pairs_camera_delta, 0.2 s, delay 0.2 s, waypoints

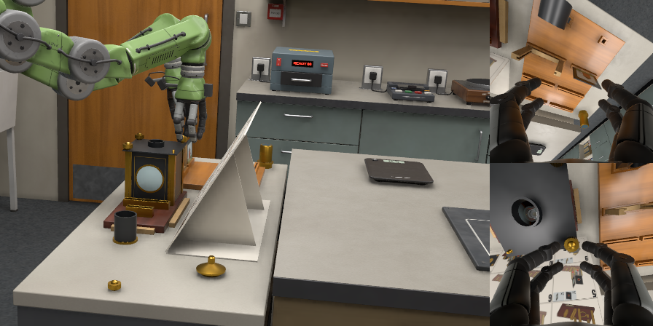R -140 -71 1727, -6 97 24, 23 -22 95, 32, tips 19 -24 147, 18 24 146, -18 22 146, -18 -22 146. L -176 -130 1956, 13 94 31, -30 -26 92, 93, tips 18 54 147, 18 -54 146, -18 -54 147, -18 54 147. Base. Camera 543, 6 -97 -25

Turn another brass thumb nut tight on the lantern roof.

R: position x=-1 y=-2 z=+8 rotation rx=+1.9 ry=-26.5 rz=-7.1 grip=-1 thumb thumb_x=+0 thumb_y=+1 thumb_z=-1 index index_x=+0 index_y=-1 index_z=+0 middle middle_x=+0 middle_y=+1 middle_z=+0 ring ring_x=+0 ring_y=+0 ring_z=+0 | L: position x=+0 y=+0 z=+0 grip=+1 thumb thumb_x=+0 thumb_y=+0 thumb_z=+0 index index_x=+0 index_y=+0 index_z=+0 middle middle_x=+0 middle_y=+0 middle_z=+0 ring ring_x=+0 ring_y=+0 ring_z=+0 | base forward=+0 left=+0 turn_left=+0.0
